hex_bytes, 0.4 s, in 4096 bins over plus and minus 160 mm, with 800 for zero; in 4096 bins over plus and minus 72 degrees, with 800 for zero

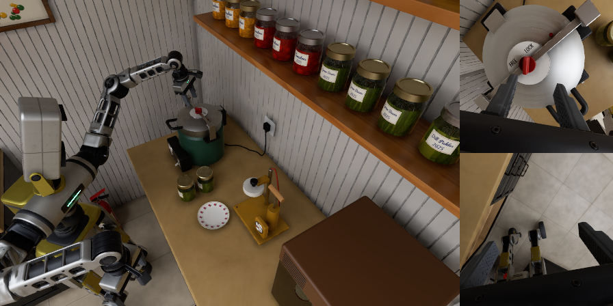R -282 801 295, 0 100 0, -26 0 -97, 110. L -188 741 1093, 20 97 10, -39 18 -90, 50. Camera 2014, -1 71 71, 100 1 0

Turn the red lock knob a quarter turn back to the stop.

8008008008008008000007D97348258157FD7268B9
